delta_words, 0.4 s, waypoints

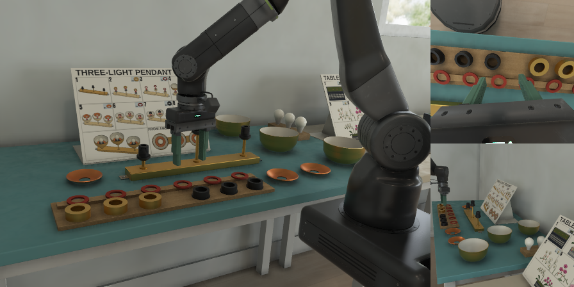R -44 306 886, 1 100 0, -78 1 -62, 63. Base. Camera 416, 2 29 96, 100 -6 0

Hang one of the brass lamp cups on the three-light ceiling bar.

R left 146 down 42 near 73 tipaway 0 B500500500
